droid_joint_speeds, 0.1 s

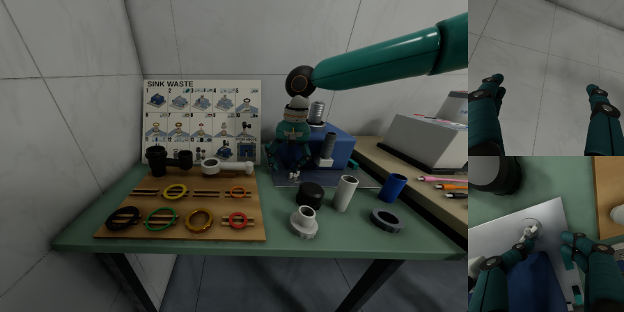R joints 58 72 -56 94 77 -75 -12, 476 -370 20, 0 -1 -100, 69 72 0, 40, tips 0 -26 145, 12 31 147, -12 30 147. L joints 165 -17 43 58 98 104 -166, 358 34 901, 91 40 -10, 0 -23 -97, 126, tips 0 75 145, 12 -74 147, -12 -74 147. Torso joints 445. Base. Head -27 29. Camera 186 -41 279, 78 -40 -48, -46 -89 0

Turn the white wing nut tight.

[0.00, 0.00, 0.00, 0.00, 0.00, 0.00, 0.00, 0.62, 0.000, -0.013, 0.000, 0.000, 0.000, 0.000, 0.000, 0.000, 0.000, 0.00, 0.00, 0.00, 0.00, 0.00, 0.00, 0.00, 0.00, 0.000, 0.000, 0.000, 0.000, 0.000, 0.000, 0.000, 0.000, 0.000, 0.000, 0.000, 0.000, 0.00, 0.00, 0.00]
